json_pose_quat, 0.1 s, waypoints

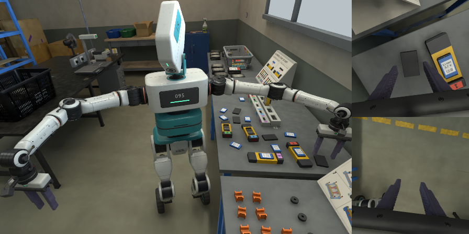R 479 -612 920, 0 0 -100, -26 -96 0, 51. L 427 681 869, 0 -1 -100, -49 -87 1, 68. Base. Camera 1026 -138 1595, -84 11 -53, 16 98 -6
{"right": {"position": [0.479, -0.612, 0.920], "rotation": [0.001, -0.991, 0.133, 0.000], "gripper": 0.051}, "left": {"position": [0.427, 0.681, 0.869], "rotation": [0.004, 0.968, -0.251, 0.000], "gripper": 0.068}, "base": [0.000, 0.000, 0.000]}

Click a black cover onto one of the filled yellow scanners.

{"right": {"position": [0.478, -0.612, 0.920], "rotation": [0.001, -0.991, 0.132, 0.000]}, "left": {"position": [0.427, 0.681, 0.859], "rotation": [0.001, 0.968, -0.250, -0.001]}}
